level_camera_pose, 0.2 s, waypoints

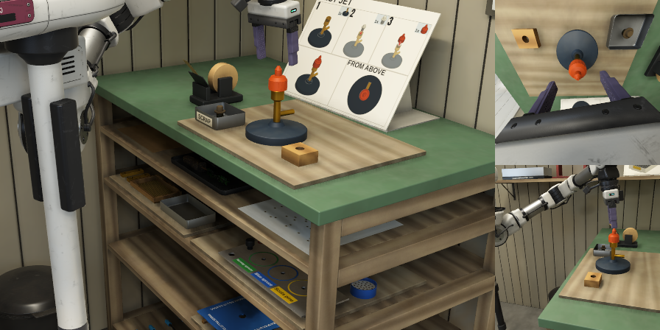R 70 362 1558, 10 99 8, -72 2 69, 81. Base. Camera 556, 1 37 93, 100 -2 0
R517590639510599508428502569081 B500500500

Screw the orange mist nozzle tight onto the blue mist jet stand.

R516586638522596518424505565090
